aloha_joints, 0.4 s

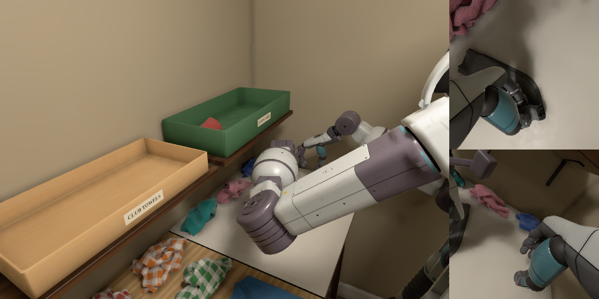R joints -1 15 7 129 16 -82 4, 500 -297 907, 5 0 -100, 100 0 5, 40, tips 21 28 153, 30 88 155, 6 88 155. L joints 55 20 -77 95 58 -94 68, 454 -85 822, -69 4 -72, -72 3 69, 7, tips 21 -44 152, 30 -71 154, 6 -71 154. Torso joints 570. Base. Camera 81 824 1518, 57 -71 -41, -79 -61 -5
[0.958, 0.343, -1.341, 1.663, 1.004, -1.632, 1.187, 0.06, 0.021, -0.044, 0.152, 0.030, -0.071, 0.154, 0.006, -0.071, 0.154, -0.014, 0.260, 0.125, 2.247, 0.273, -1.427, 0.072, 0.33, 0.021, 0.028, 0.153, 0.030, 0.088, 0.155, 0.006, 0.088, 0.155, 0.570, 0.000, 0.000, 0.000]

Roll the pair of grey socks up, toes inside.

[0.959, 0.371, -1.370, 1.752, 0.858, -1.586, 1.243, 0.20, 0.021, -0.037, 0.154, 0.030, -0.079, 0.155, 0.006, -0.079, 0.155, -0.014, 0.260, 0.125, 2.247, 0.273, -1.427, 0.072, 0.34, 0.022, 0.029, 0.153, 0.030, 0.088, 0.155, 0.006, 0.089, 0.155, 0.570, 0.000, 0.000, 0.000]
